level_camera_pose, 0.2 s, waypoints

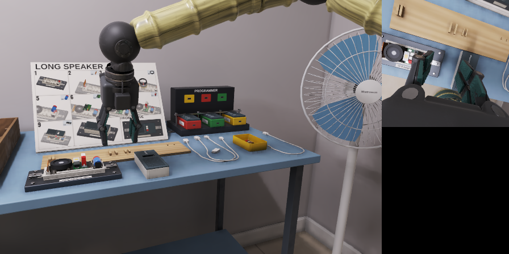R -179 200 716, -12 95 29, 92 0 39, 61. Camera 302, 0 24 97, 100 -2 0
R455550429488595529592500539061

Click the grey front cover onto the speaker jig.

R468552433496599510592500539080
